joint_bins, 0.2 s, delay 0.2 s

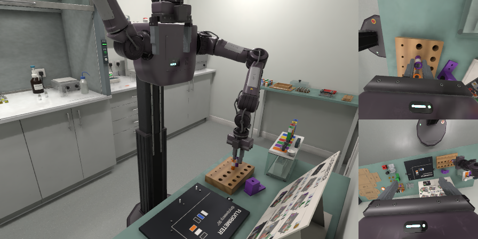R joints -4 147 32 108 -84 60 132, 392 -267 586, 0 0 -100, 0 100 0, 110. L joints 78 23 -117 86 -58 -9 69, 446 102 74, 0 0 -100, 100 9 0, 20. Torso joints 926. Base. Camera 904 -712 639, -68 63 -38, 68 74 2

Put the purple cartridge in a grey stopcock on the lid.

128 127 128 129 128 127 129 255 140 132 130 141 120 132 136 25 129 128 128 128
